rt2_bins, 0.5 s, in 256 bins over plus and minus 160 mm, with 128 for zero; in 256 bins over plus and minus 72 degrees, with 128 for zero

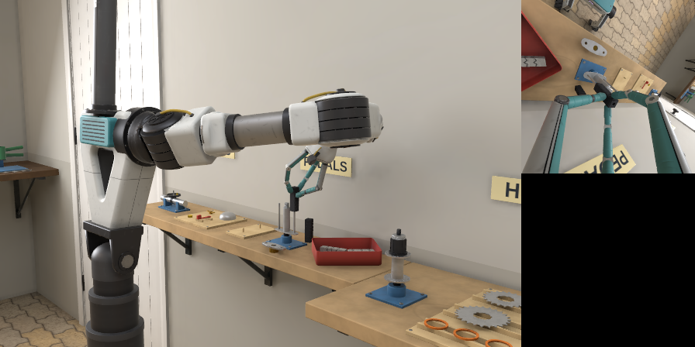R 489 -175 164, 7 61 -79, 11 78 61, 16, tips 0 -11 199, 13 7 199, -15 8 199. Camera -689 -1216 469, 70 70 -16, 71 -71 0

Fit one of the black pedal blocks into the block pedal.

0 128 128 87 128 128 128 254 128 128 128 133 129 130 123 129 130
